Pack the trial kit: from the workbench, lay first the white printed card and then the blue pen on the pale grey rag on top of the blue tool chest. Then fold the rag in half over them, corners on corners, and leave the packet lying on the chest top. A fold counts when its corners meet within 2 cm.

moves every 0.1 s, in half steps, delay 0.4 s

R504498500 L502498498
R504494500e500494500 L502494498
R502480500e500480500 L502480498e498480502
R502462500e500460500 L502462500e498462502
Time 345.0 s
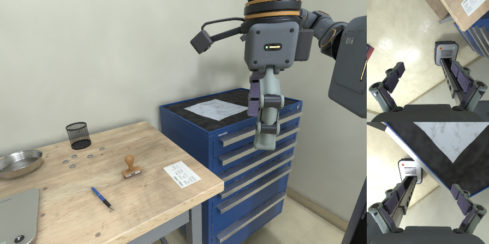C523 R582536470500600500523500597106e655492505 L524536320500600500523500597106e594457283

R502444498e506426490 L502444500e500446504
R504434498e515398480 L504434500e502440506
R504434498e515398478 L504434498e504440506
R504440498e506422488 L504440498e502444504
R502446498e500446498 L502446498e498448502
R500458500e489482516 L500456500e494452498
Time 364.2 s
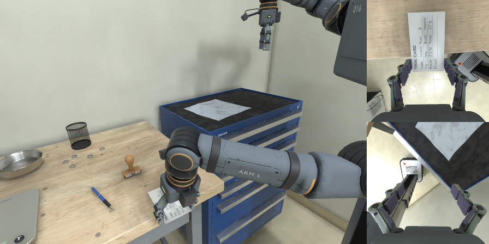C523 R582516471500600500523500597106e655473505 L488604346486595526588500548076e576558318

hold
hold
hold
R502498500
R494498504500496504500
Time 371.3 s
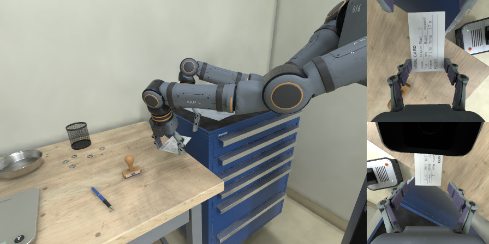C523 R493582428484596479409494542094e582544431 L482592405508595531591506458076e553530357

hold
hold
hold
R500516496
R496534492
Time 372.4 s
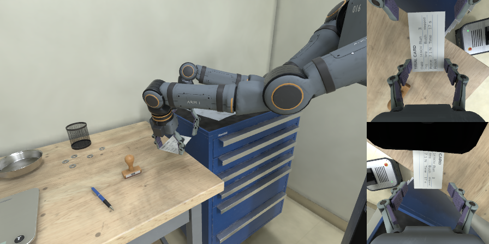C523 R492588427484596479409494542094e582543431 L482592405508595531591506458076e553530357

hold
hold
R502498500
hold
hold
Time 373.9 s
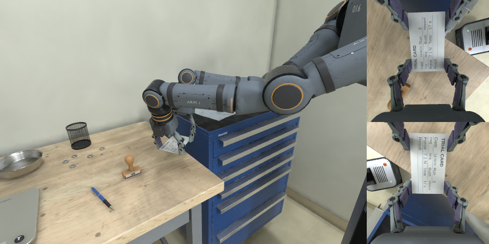C523 R492591426485597480409494541076e582543430 L482592405508595531591506458076e553530357

hold
hold
L504486494
L502466488
L493446478500494502496
L477434467502482504500
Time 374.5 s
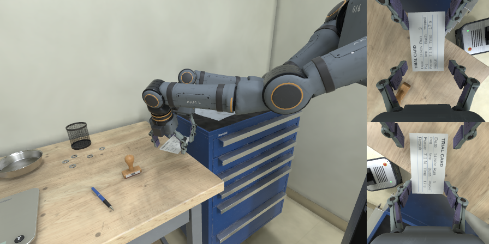C523 R492591426485597480409494541076e582543430 L482592405508595531591506458096e553530357

R502492510500506502500 L457442457504462506489
R499482532498514504500 L438456448506444508500
R496468564496528508500 L424474445508432508490
R495456596496540510500 L420484441508426508500
R494446620494550512500 L422490439510424508489
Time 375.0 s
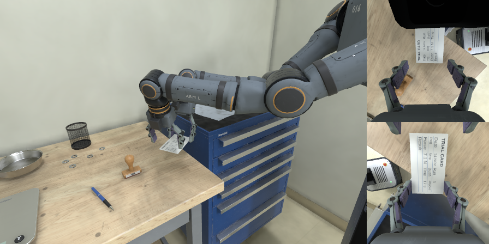C523 R492591427484597480409494542076e582543430 L478582400503595532594508467087e554532355

R496440634494556512500 L428494436512424508500
R497436640492560514500 L434498430516426509488
R501436638492560514500 L438504426518426509500
R507438638492562514500 L445510420520426509488
R513440639492562512500 L451518416520426507500
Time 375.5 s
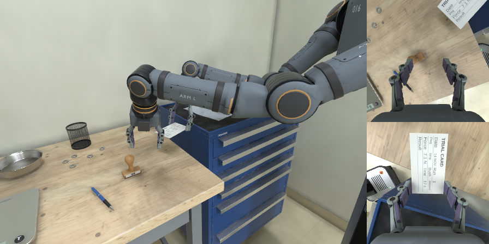C523 R490582447472594483426490567076e585546441 L461578388480592533597514521069e551533348

R521444639492562512500 L459524413522426507489
R533446637490562512500 L465530409524426507500
R548452634488564512500 L473540411524432507491
R564458630486566512500 L481554417522440505500
R580466623486566508500 L488562440518456505500
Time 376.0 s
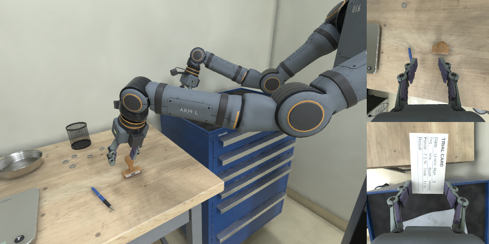C523 R492569477457590494466490593076e590546459 L448581371458586529570511570047e552537339

R596478615484566505500 L495564464510474502500
R611492600484566499500 L500550488
R625506584482566495500 L504530498
R636522563484562489500 L504510500
R643534541485558483500
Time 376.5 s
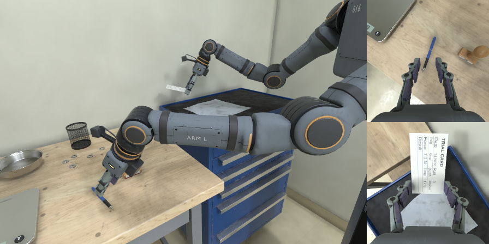C523 R504561503451587506509498600076e601545475 L443591356446581522537500593038e555541333

R646548517487552478500
R644556497487548474500
R639564485487544470500
R631566480487540470500
R607566484489530474500
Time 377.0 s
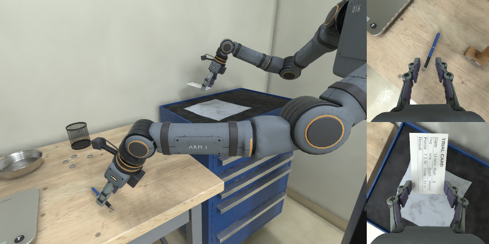C523 R531564518461590517554508584076e627539493 L443596356445581521535500594038e555541333

R572562488493518482500
R538548493
R516528497498504496500
hold
hold
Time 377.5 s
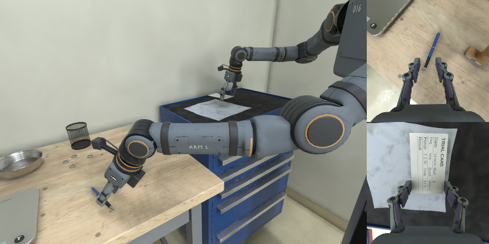C523 R558580515485597517578500563076e648523503 L443596356445581521535500594038e555541333

hold
hold
hold
R504496496
R504496494 L502498496
hold
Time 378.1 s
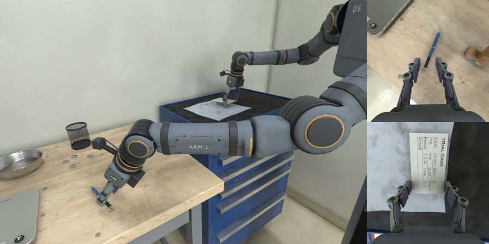C523 R560584515487598517579500561076e649525502 L443596356445581521535500594038e555541333

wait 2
R504498498
R504502498
R504508498
R502510498
R502512498
R502510500
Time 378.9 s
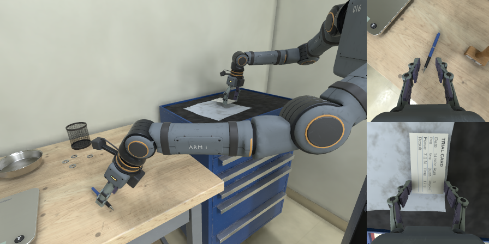C523 R560584514487598517579500561076e649525502 L443596356445581521535500594038e555541333

R504512498
R504510498500498500500
R504512498
R504512498
R502512498
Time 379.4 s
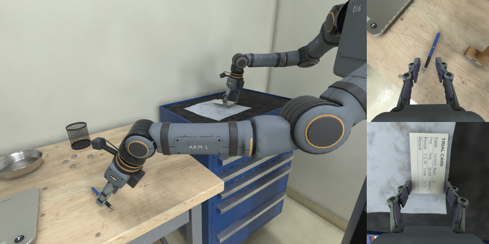C523 R560586514487598517579500561076e649529500 L443596356445581521535500594038e555541333

R502498498
hold
hold
hold
hold
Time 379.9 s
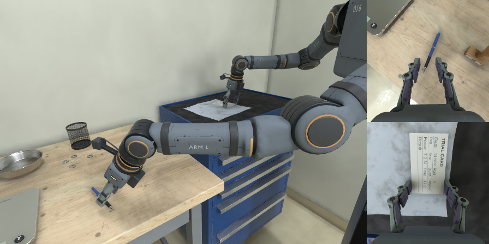C523 R560588514487598517578500562076e649531499 L443596355445581521535500594038e555540333

hold
R504498500500500500514
hold
R504496500
hold
hold
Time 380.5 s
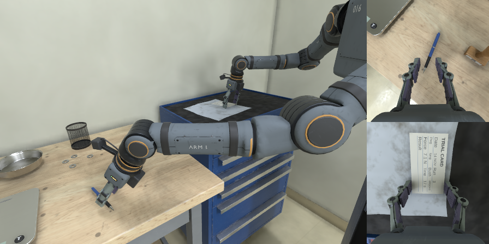C523 R560588514487598516578500562076e649530499 L443596355445581521535500594038e555541333

hold
R504494498
R504472498
R504448498
R502446498
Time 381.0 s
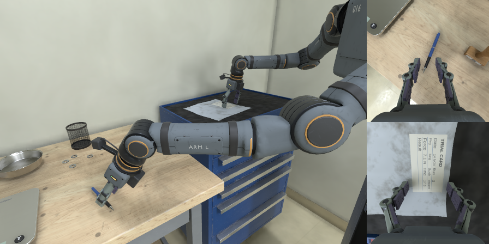C523 R560588514488598516578500562090e649530499 L443596356445581521535500594038e555541333

hold
hold
hold
R504498498
hold
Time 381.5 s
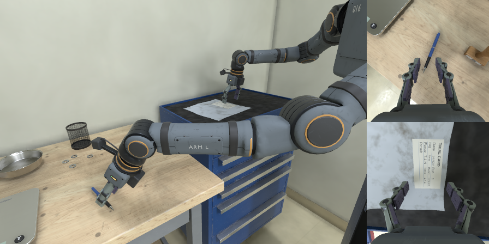C523 R560581514488598516578500562090e649523503 L443596356445581521535500594038e555541333

L502502498
L504506498
L504510498
L504512498
L502512498
L502512498
L502510498
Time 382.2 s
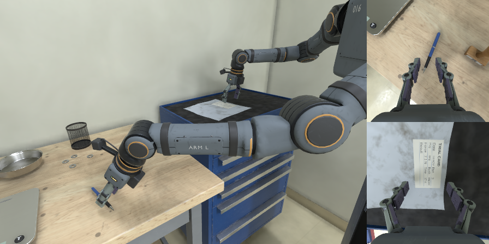C523 R560581514488598516578500562090e649522503 L443597356445581521535500594038e555541333

L504512498
L504512498
L504512498
R504496498 L502512498
L502512498
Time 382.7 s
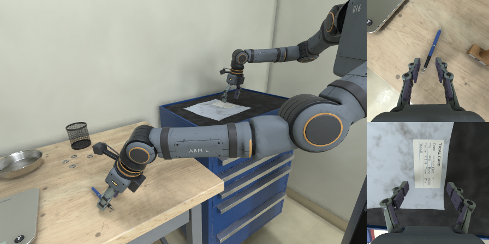C523 R560581514488598516578500562090e649522503 L443600356445581521535500594038e554540334

L502498498
hold
hold
hold
hold
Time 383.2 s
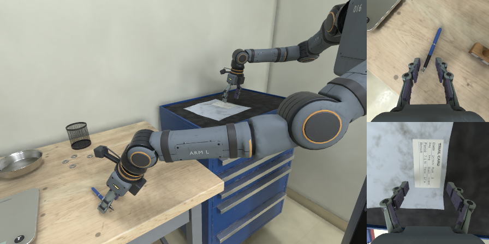C523 R561581514487598516578500562090e649522503 L443602356444580521535500594038e553539334

hold
L504498496500500500462
hold
hold
hold
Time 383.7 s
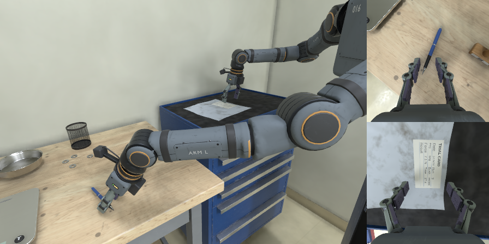C523 R560581514488598516578500562090e649522503 L443602356445581521535500594038e553539334

hold
L502496498
hold
hold
hold
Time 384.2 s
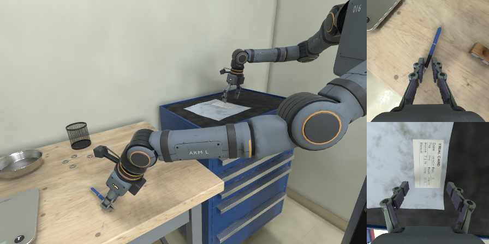C523 R560581514488598516578500562090e649522503 L443602355445581521535500594009e554539334

hold
R504498498
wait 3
R504492498 L504494498
R504480498e498492496 L504482498e496478502
R504464498e498476496 L504464498e496460502
R504452498e498464494 L502450498e494444502
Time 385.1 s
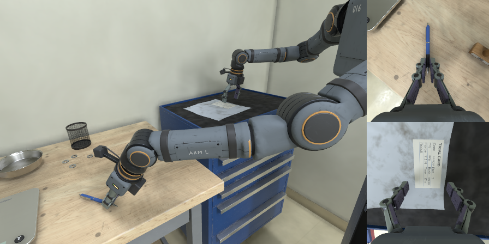C523 R560581514488598516578500562090e649522503 L443602356445581521535500594008e554539334

R506454498e498466496 L504452496e494448502
R506466498e498478496 L504468496e496462502
R504482498
hold
hold
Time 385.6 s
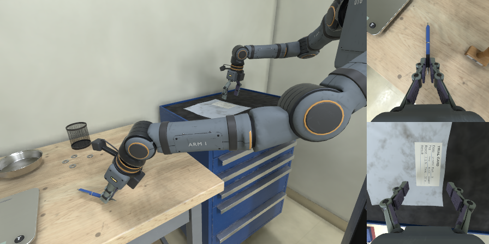C523 R560574514488598516578500562090e649516503 L443595356445581521535500594008e554533334

hold
L504496498
R504496498500500500497
R496494494496506500500 L512492510506502504500
R484488485488516502492 L523484529516508511500
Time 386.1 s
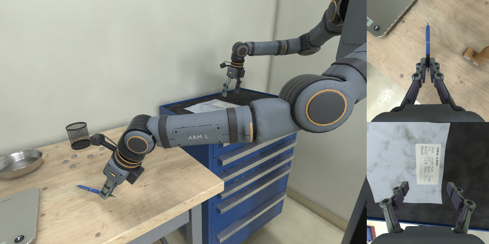C523 R560573514488598516578500562090e649514503 L443594355445581521535500594008e554531334

R463480473478530501500 L540472557531514521500
R445470462468542501493 L557458584545522530500
R428464450460552501500 L573448602555528536500
R418462441454556500493 L580442613561530540500
R412462435452558500500 L582440615563532542500
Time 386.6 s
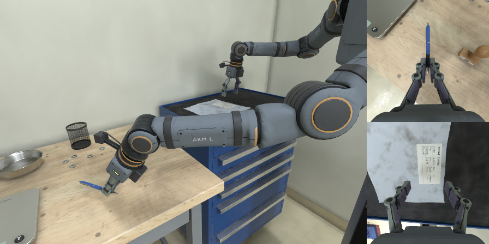C523 R558572513488598513582502558081e647517502 L445592358443578526537497593008e556534333

R408464433450556498492 L580440615561530542500
R406464427450556496500 L578440609559530540500
R403466419448554494492 L576442607559528540500
R401466411446552492500 L577442603559528540500
R399466403444548492493 L575442601559528538500
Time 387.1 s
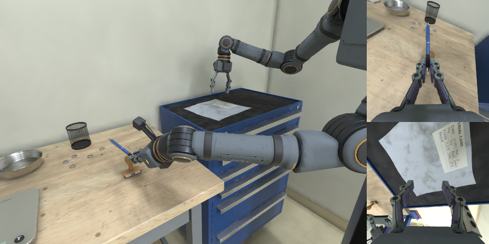C523 R540564501487598482598515514064e621533490 L462580384435539566561474575008e579551330

R401464399444544490500 L567448586551524534500
R401464395446542490493 L554456570541520527500
R406464393448538488500 L537470543527512519500
R408464391450536486494 L519482521514508510500
R412462387450532484500
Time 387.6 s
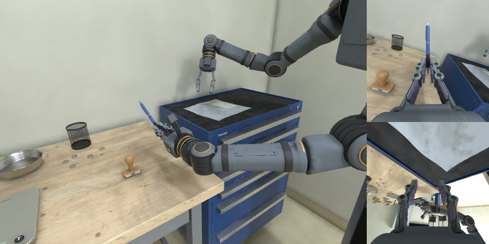C523 R517557482480584450596505472050e600532479 L478569406447490584581467548008e585553339

R416462385452530484494 L504496498
R420462383452528484500
R424462383454526484496
R430468388458522485500
R436478394466520487500
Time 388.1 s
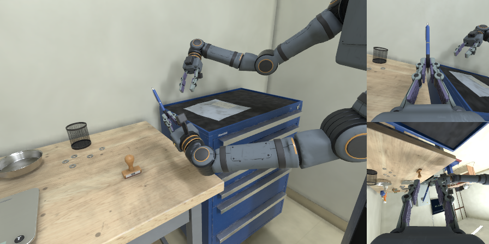C523 R497549459474563427585479451034e586528469 L482565412453476585587469539008e583552342

R449492408476514491500
R464508427
R484514453
hold
R502502496500502500500
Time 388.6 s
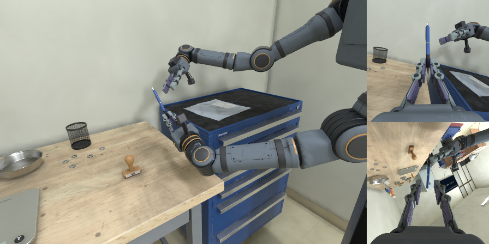C523 R481543435468544416573455449030e577523458 L482565412453476585587469539008e584552342

hold
hold
hold
hold
R497506484500502502500
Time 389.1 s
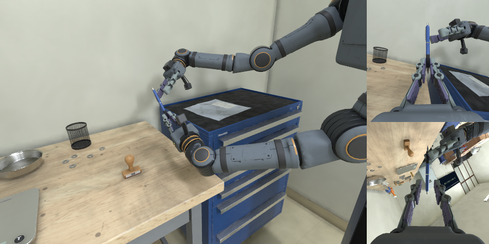C523 R478545429467542416572454449030e576523454 L482565412453476585587469539008e584552342

R489514470
R485520455500504502500
R485518457
R491512470
R499504484
hold
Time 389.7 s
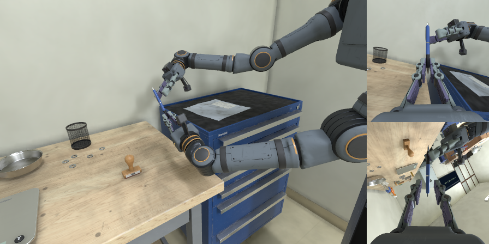C523 R476548425466542416572454448030e575522452 L482565412453476585587469539008e584552342

R506498500500500500470
R504496500
hold
hold
hold
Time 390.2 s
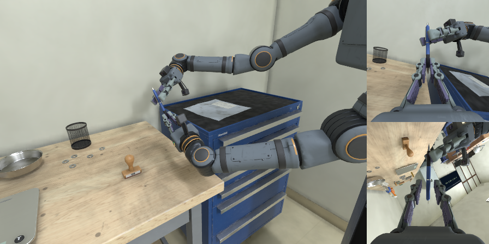C523 R474549421465542416571454447030e574522450 L482565412453476585587469539008e584552342

hold
hold
hold
hold
hold
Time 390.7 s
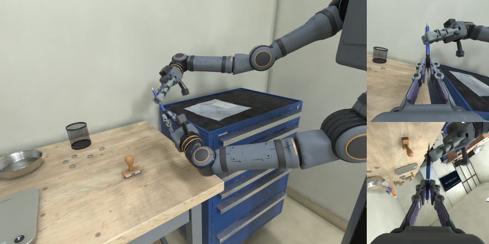C523 R474549421465542416571454447009e574522450 L482565412453476585587469539008e584552342

hold
hold
L502496498500500500522
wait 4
L504498500
hold
hold
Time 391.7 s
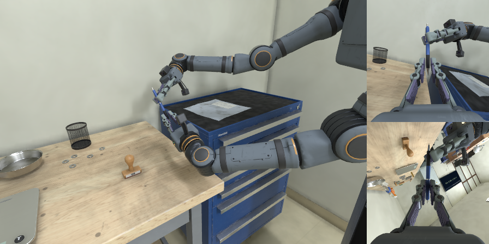C523 R474549421465542416571454447009e574522450 L482565412453476585587469539024e583552342

L508500490
L517504475
L524512451
L526516427496498502500
R508496510506500504500 L517520405490496504500
R509494530514500510500 L498520388480494505500
R512492564525498519500 L480520377474494507500
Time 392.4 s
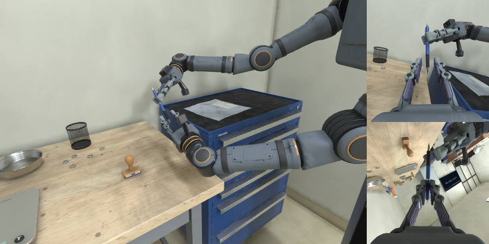C523 R474549422465542416571454447009e574522450 L483566410453476585587469539030e585553341

R515490597537498527500 L468520373472494507500
R520490623547496534500 L468520375472494507500
R525490635553494536500 L468520381472492507500
R531492639555492536500 L473516397474492507500
R535494641559490534500 L481512417480494505500
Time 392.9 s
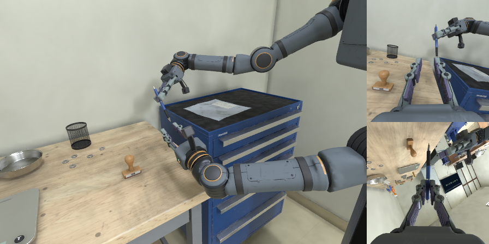C523 R475549428462547420575464444009e576524454 L484571387451485586586477545030e588555324

R543502640561488532500 L488508446488496504500
R551506636563486528500
R564516630565484522500 L498500492498498500500
R574522623567482516500
R586528615568478510500
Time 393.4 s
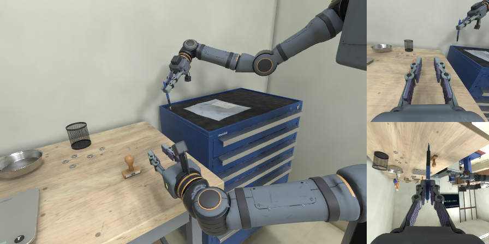C523 R481547457451564441581509442009e585529465 L477575364448499585585490552030e585551311

R595532605570474504500
R603536596568472498500
R607540584568468492500
R612542572566466488500
R614542560565462484500
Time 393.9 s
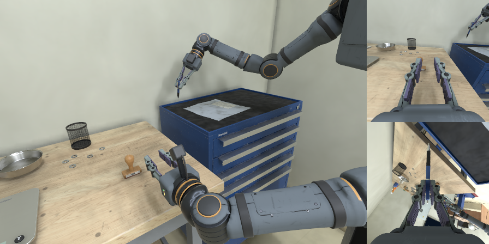C523 R494551482447578467583542463009e596534474 L477575362447500585585491553030e585551310

R616544548561460480500
R619544536557458474500
R619544526555456470500
R619542518553454468500
R612546512547456470500
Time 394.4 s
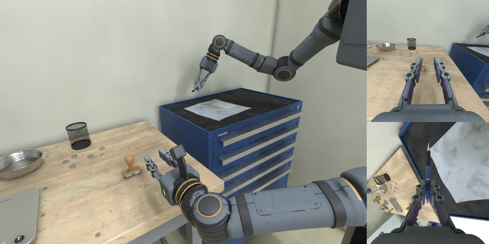C523 R519560501456590501589544512009e621539484 L477575363447500585585491553030e585551310

R600556507541462471500
R574562506529472479500
R542564503516486487500
R518550501506494494500
hold
